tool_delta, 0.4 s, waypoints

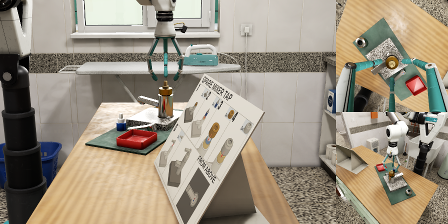R -10 297 1564, 0 100 1, -1 1 -100, 67, tips 0 -40 199, 35 20 200, -35 20 200. Camera 484, 0 27 96, 100 0 0

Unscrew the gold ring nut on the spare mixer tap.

R500500547500500500463t500519497i478487495m522487495
